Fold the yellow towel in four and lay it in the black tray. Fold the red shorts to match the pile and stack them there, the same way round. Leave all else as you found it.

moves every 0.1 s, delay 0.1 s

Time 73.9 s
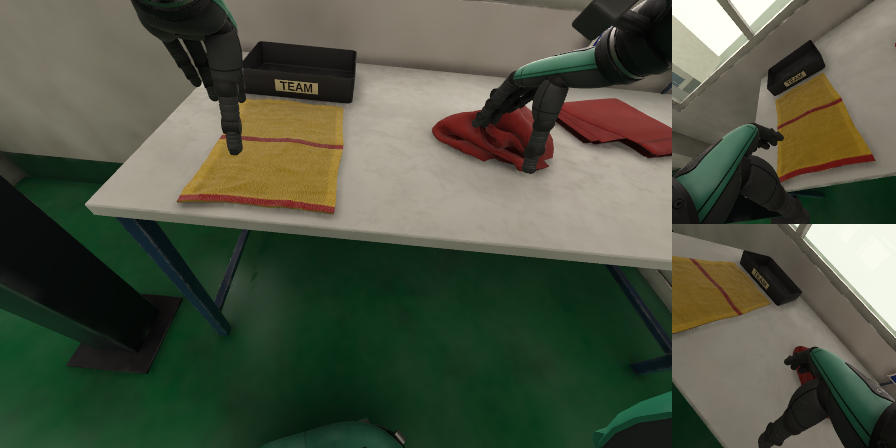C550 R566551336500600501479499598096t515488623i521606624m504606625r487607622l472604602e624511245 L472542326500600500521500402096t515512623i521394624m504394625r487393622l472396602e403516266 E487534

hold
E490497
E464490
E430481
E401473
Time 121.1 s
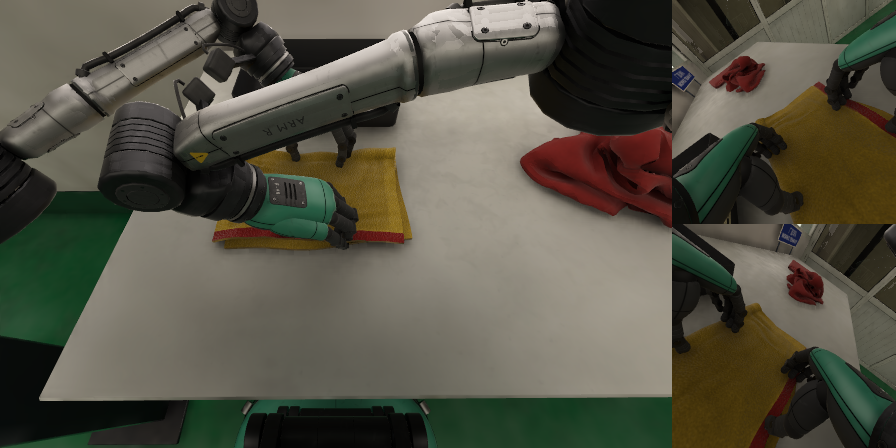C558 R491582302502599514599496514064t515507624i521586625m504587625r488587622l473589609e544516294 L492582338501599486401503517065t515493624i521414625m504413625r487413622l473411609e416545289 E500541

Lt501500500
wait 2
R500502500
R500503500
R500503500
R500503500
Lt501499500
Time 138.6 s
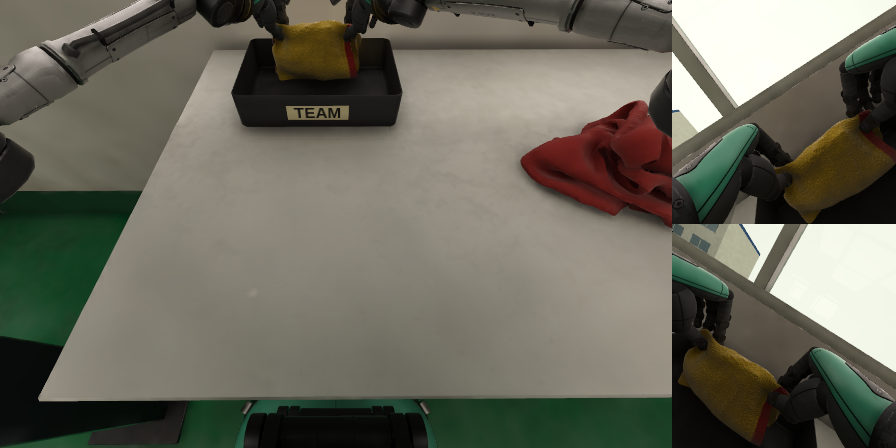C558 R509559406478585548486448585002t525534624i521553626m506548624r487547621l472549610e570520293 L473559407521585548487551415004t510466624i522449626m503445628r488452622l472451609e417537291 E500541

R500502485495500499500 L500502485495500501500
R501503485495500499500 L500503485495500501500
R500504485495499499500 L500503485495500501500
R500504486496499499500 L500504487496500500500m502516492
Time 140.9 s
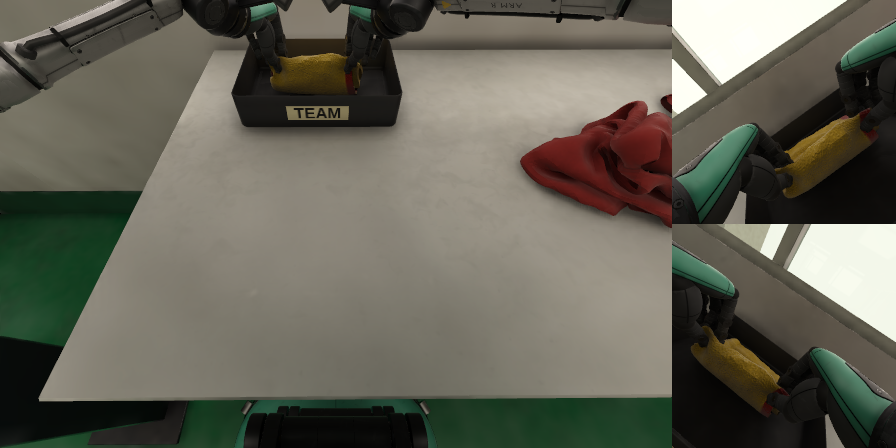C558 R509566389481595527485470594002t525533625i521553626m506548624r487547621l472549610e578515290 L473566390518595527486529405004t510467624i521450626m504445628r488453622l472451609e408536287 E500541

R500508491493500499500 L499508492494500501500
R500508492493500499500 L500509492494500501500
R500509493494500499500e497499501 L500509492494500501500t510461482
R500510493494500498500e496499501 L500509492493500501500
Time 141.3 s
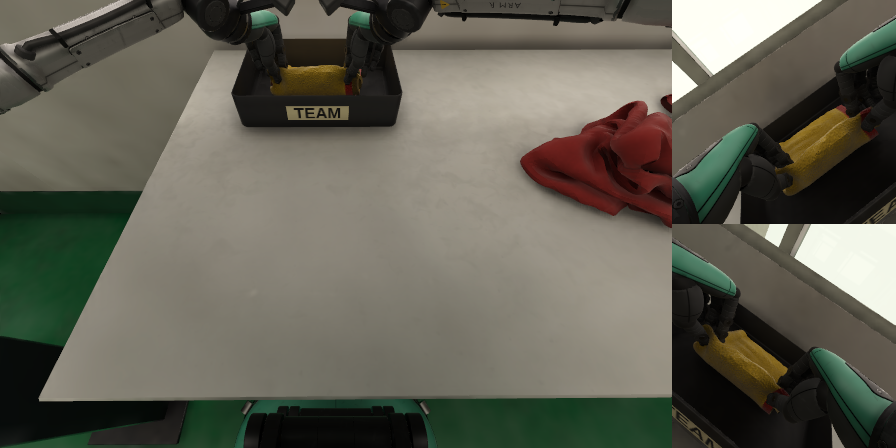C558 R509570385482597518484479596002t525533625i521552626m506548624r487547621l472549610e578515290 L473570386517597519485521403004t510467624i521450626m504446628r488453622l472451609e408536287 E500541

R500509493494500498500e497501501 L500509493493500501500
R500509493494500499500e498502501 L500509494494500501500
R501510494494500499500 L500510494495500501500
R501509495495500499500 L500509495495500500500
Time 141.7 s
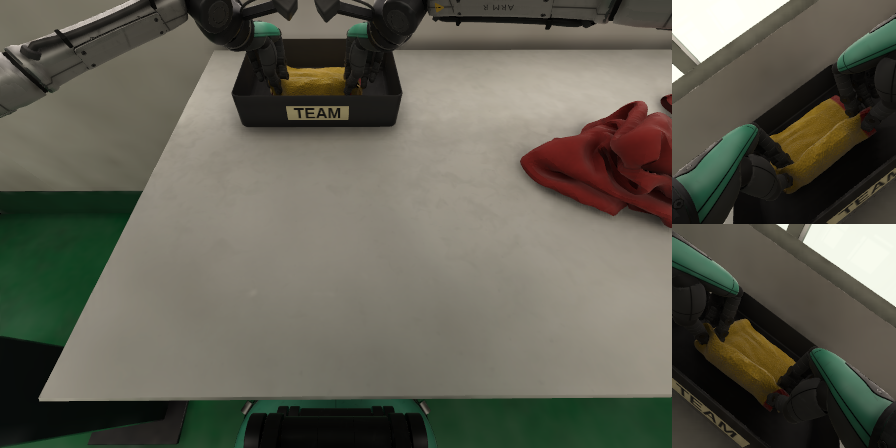C558 R509574382484598510484487598002t524533625i521552626m506547624r487547621l472549610e577515290 L473574383515598510485513402004t509467625i521450625m504446628r488454621l472451609e409536287 E500541

R501506497 L499506497496500500500
R500504498498500500500 L499504498
R501502499498500500500 L500503498499500501500
hold
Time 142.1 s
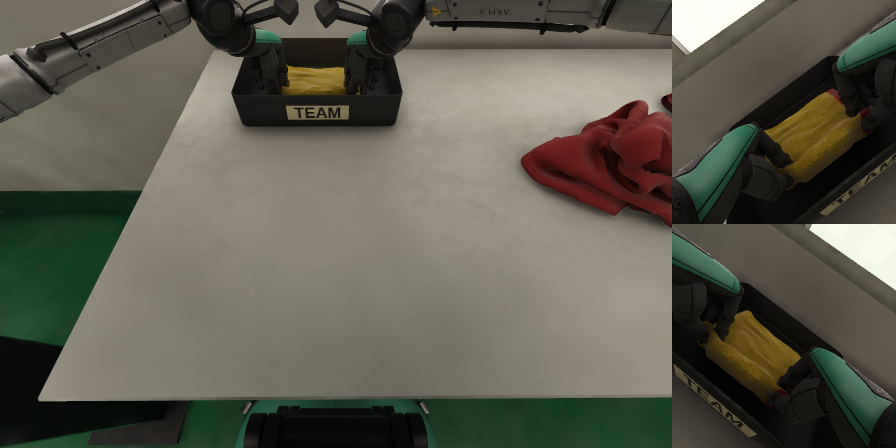C558 R509577380485599506484492598002t524532625i521552626m506547624r487547621l472549610e576516291 L473577381515599505485508401004t509468625i521451625m504446627r488454621l472451609e410537288 E500541

hold
R500500500 L499500500
Rt496537483i498476488 Lt509461483r501503498
R500499500t494527489i499486494m499500499r499506501l499505500 Lt508471489i499511495m501507495r500497500l499495501
R501498499t492507497i500504499m498512501r500514501l498514501 L500499499t506492497i500492500m500494497r499485501l499488501
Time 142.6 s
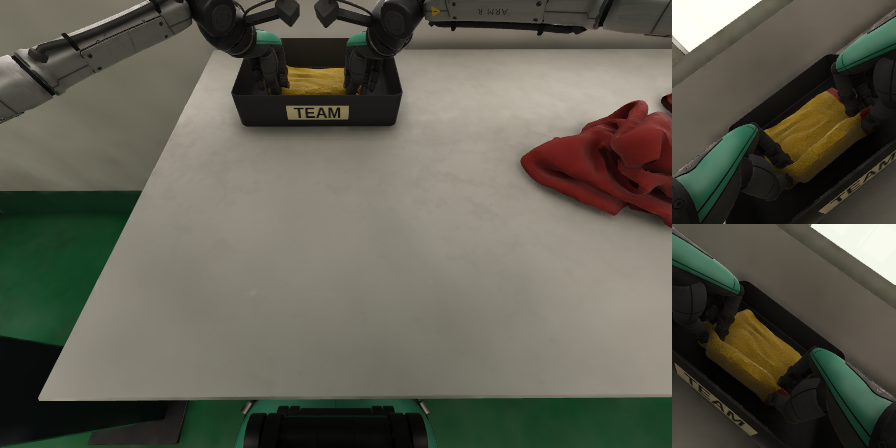C558 R509577380485599504484493598002t524532625i521552626m506547624r487547621l472549610e576517291 L473577381514599505485507401005t509468625i521451625m504446627r488453621l472451610e410537288 E500541

Rt490492500i500515500m499521502r500517500l500519500 Lt505508500i500482500m500491497r500480502l499480501
R500498499t490490500i499517500m499517501r500517500l501518500 L500498499t505511500i499482500m500486498r500477501l500481500
R500498499t492488500i499515498m500516500r500511499l502510499 L500498500t505512500i498483498m500488499r501484499l501489499
R499497499t497494500i500507499m500506500r500507500l501505499 L500497499t503507500i499492500m500490500r500489498l502495498
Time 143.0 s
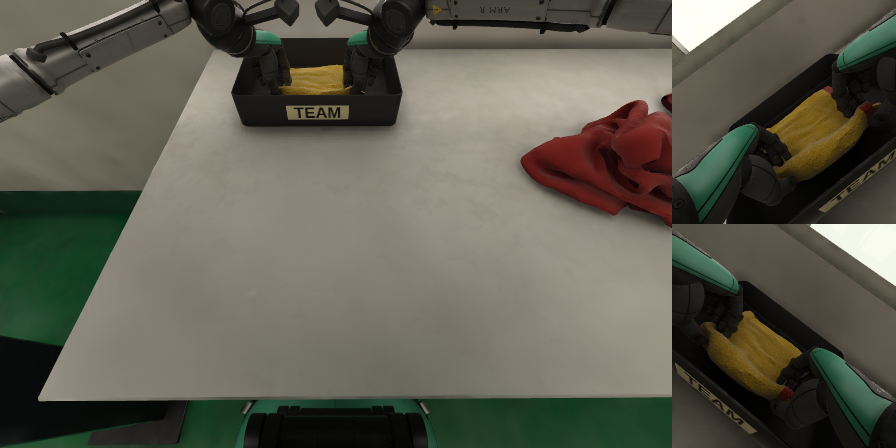C558 R509577380485599504484493598026t516526625i521567626m504566625r487566622l472569610e576516291 L473577381514599505485507401026t514474624i522433626m504433625r488432623l471430611e409537288 E500541

R500497499t500499500i500501499m500502500 L501497499t500501500i499498500r500496498
R500497499 L501497499m500501500r500501500
R500497499l500501500 L500497499t499493500i500500499m500501500r500505501l500501500
R500497499 L500497499t500488498i500502499m500503500r500506501
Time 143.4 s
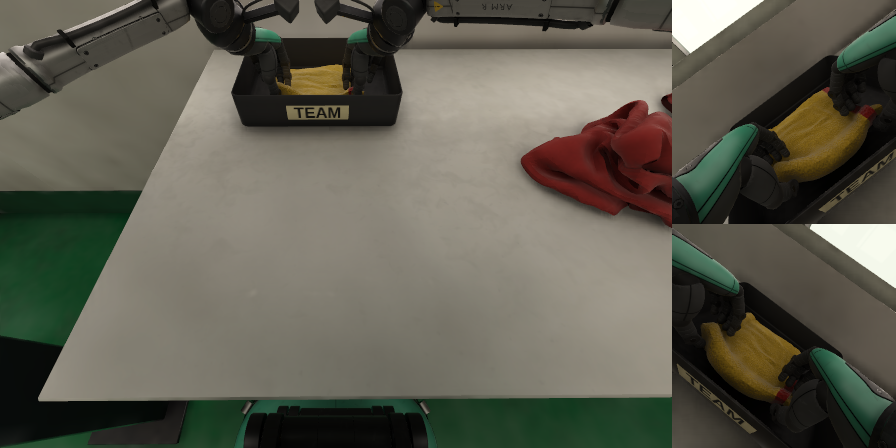C558 R509576380485599504484493598032t514523625i521571625m504570625r487570622l472572609e576516291 L473576381514599505485507401034t515477624i521429625m504427625r488427621l473428609e409536288 E500541

R500496500 L500496499t501483496i500505499m500503499l500502500
R501494500501500500500 L500494500t500504500i500501501m500502500r499500500l500499500
R501490500 L499490500r500498500
R501487499501500500500 L499487499501500500500r500498500e497492499
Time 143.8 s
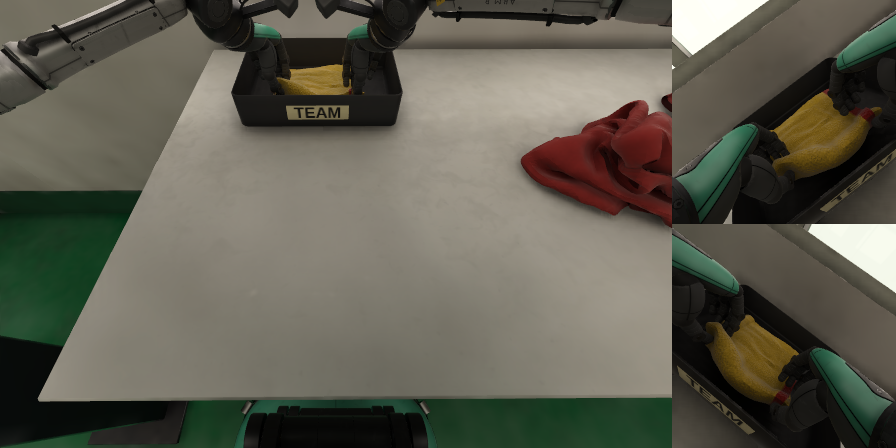C558 R509574379485599505484492598032t515523625i521570625m504570625r487570622l472572609e577515290 L473574380514599505485507401023t516468623i521431625m504430625r487431622l473429609e409536287 E500541

R502484499501500500500 L498484499502500499500
R503483498502500500500 L497482499
R503481498 L497481499501500500500
R503482498501501500500 L497482498502499501500
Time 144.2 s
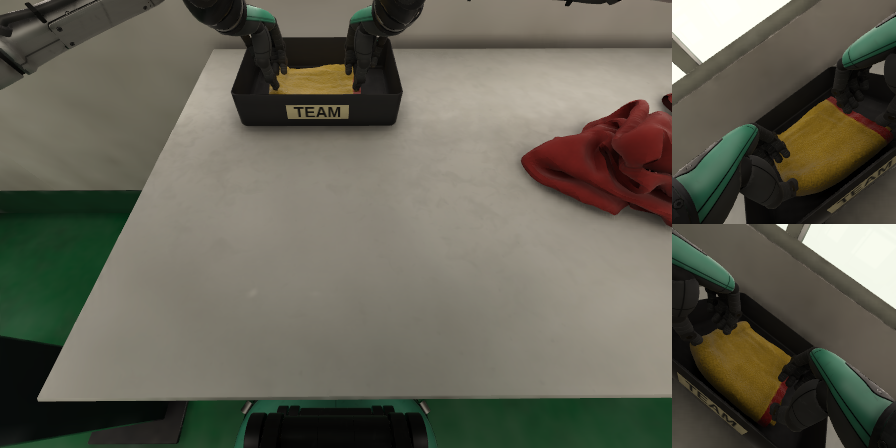C558 R510567379485599507484490598032t515523625i521570625m504570625r487570622l472572609e578513289 L472567380515599507485509402031t515476624i521430626m504430625r488430622l473428609e408533287 E500541

R504482499501502500500 L496483498
R504483498501503499500 L495483498500498501500
R505483497500503499500 L495482497500498501500
R506483497500503498500 L495482497500497501500
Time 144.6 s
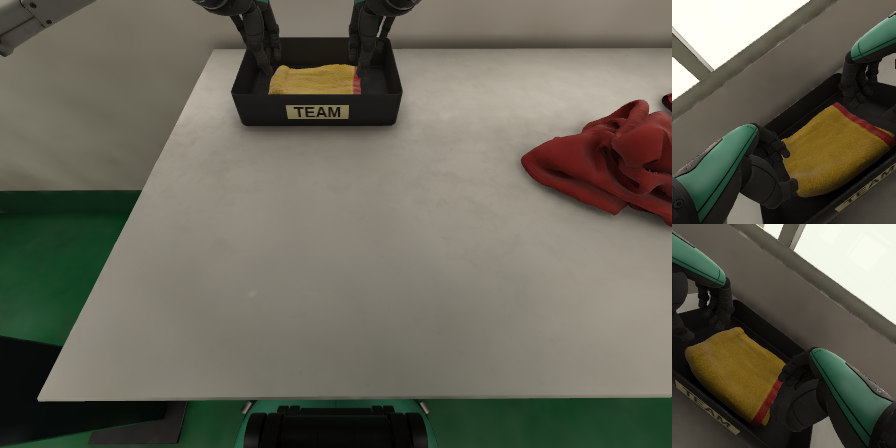C558 R511560378486599509487489599032t515523625i521570625m504570625r487570622l472572609e580509288 L470561379514599508487510401032t515476624i521430626m504430625r488429622l473428609e407530286 E500541

R507483497500503498500 L493483496500497501500
R507483496500503499500 L493483496500498502500
R508483495500504499500 L492484496500498502500
R508484495500504499500 L492484496500497501500
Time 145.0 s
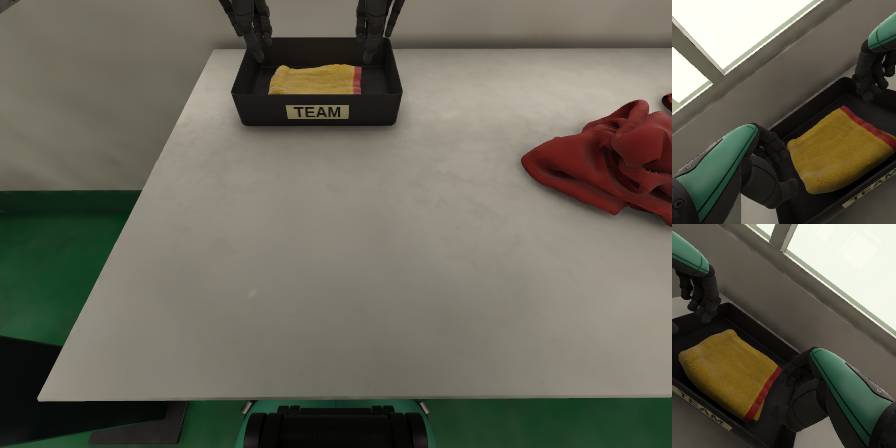C558 R514554377488599509491490599032t515523625i521570625m504570625r487570622l472572609e581506286 L467554378511599509490510401032t515476624i521430626m504430625r488429622l473428609e406528286 E500541

R508486495500503498500 L492485495500497501500e496491497
R507488496500502499500 L493487495e496491496
R506490496500502499500 L494491496500499501500
R505493497 L495493498
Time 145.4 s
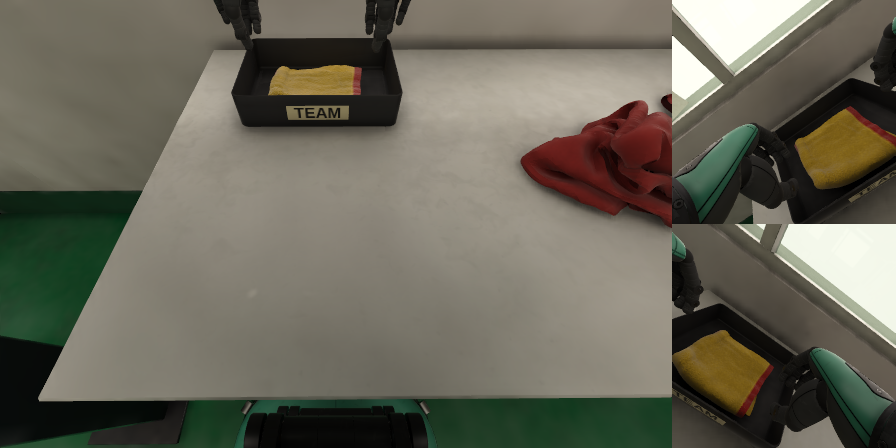C558 R517549376490599510495489599032t515523625i521570625m504570625r487570622l472572609e582503284 L464549377510599509493510401032t515476624i521430626m504430625r488429622l473428609e404525285 E500541

hold
hold
R500499500
hold
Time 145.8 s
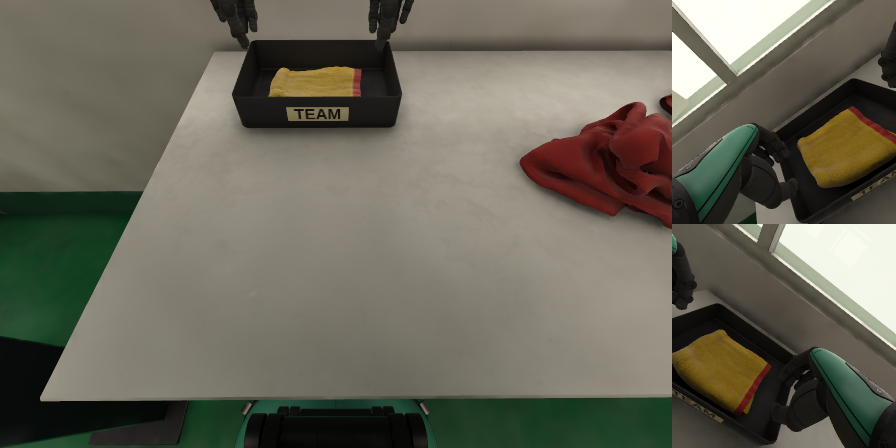C558 R518548375490599510496490599032t515523625i521570625m504570625r487570622l472572609e583502284 L463548376510599509494510401032t515476624i521430626m504430625r488429622l473428609e404524284 E500541

L500499499
hold
R501499498t500494500i500506500m500506500r500506500l500506500 L500499498t500506500i500494500m500494500r500494500l500494500
R503497495t500489500i500511500m500512500r500512500l500511500 L499497494t500512500i500489500m500489500r500488500l500488500
R506494489499500499500t500488500i500512500m500512500r500512500l500512500 L499494488499500501500t500512500i500488500m500488500r500488500l500490500
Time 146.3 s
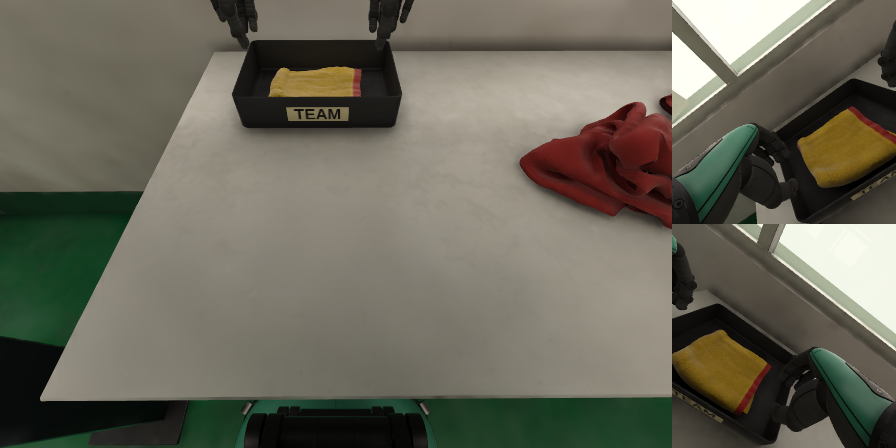C558 R518548375490599510496490599033t515523625i521571625m504571625r487571622l472574609e583502284 L463548376510599509494510401033t515477624i521429626m504429625r488428622l473427609e404524284 E500541

R508492483 L498492483
R510490478498499499500 L498490479498501501500l500497500
R512489475497499499500 L497489475
R514487473e518491484 L497487473497501501500l500498500
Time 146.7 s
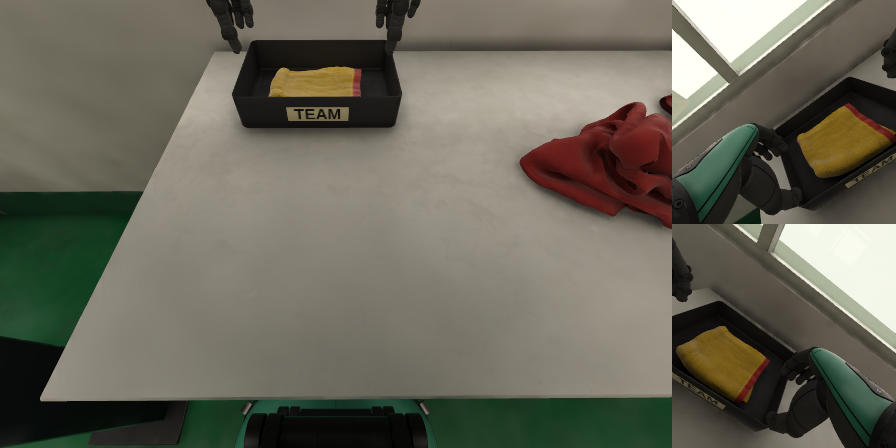C558 R522545369491599508495491600056t515511625i521583625m504583625r487583622l472585609e588501280 L462545370508599508493509401056t515489624i521417626m504417625r488417622l472417609e400524282 E500541

R514488472498499499500 L496487473497501501500
R514487472497499499500 L496487473497501501500
R514488473497499499500 L497487472497501501500e489492489
R514487473497499499500 L497488472497500501500
